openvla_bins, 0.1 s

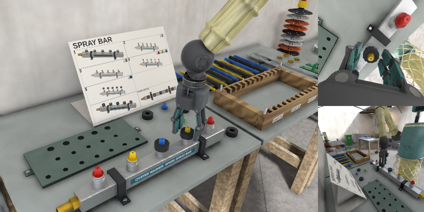R 87 69 873, -6 85 52, 87 30 -40, 55. Base. Camera 613, 6 -85 -52

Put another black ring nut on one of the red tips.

128 123 125 128 128 128 124 128 128 128
